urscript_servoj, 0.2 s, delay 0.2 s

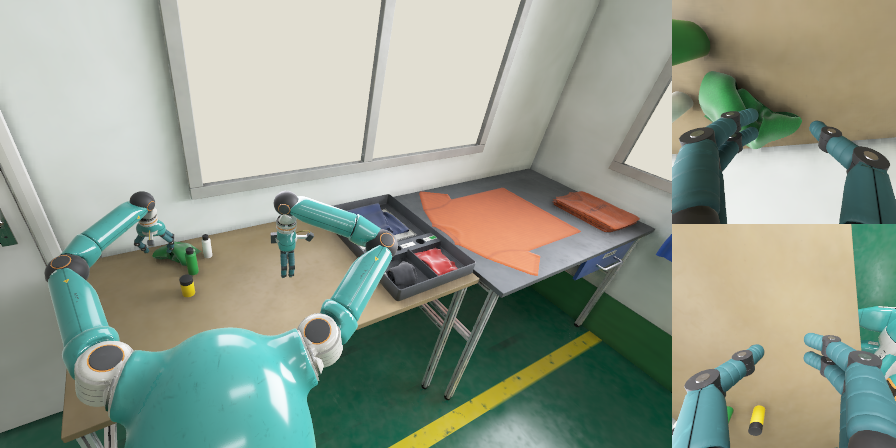R joints 133 79 -65 115 118 -105 -107, 425 -190 971, -1 0 -100, -100 2 1, 44, tips 0 -31 145, 12 30 147, -12 30 146. L joints 123 60 -73 65 -93 88 128, 703 244 877, 24 2 -97, -7 100 0, 57, tips 0 38 145, 12 -36 147, -12 -37 147. Torso joints 301. Base. Camera -444 -77 1727, 80 -24 -55, -24 -97 8
servoj([2.3258, 1.3722, -1.1258, 2.0093, 2.0648, -1.8386, -1.8656]) # right
rq_move(167) # right
set_thumb([0.000, -0.031, 0.145]) # right
set_index([0.012, 0.030, 0.147]) # right
set_middle([-0.012, 0.030, 0.146]) # right
servoj([2.1433, 1.0426, -1.2690, 1.1414, -1.6207, 1.5380, 2.2261]) # left
rq_move(140) # left
set_thumb([0.000, 0.038, 0.145]) # left
set_index([0.012, -0.036, 0.147]) # left
set_middle([-0.012, -0.037, 0.147]) # left
set_torso([0.301])
set_base([0.000, 0.000, 0.0000])

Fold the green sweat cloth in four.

set_middle([-0.012, 0.030, 0.147]) # right
servoj([2.1628, 0.8904, -1.2853, 0.7874, -1.6218, 1.5529, 2.0855]) # left
rq_move(153) # left
set_thumb([0.000, 0.035, 0.146]) # left
set_index([0.012, -0.035, 0.147]) # left
set_middle([-0.012, -0.035, 0.147]) # left
set_base([0.000, 0.000, 0.0005])
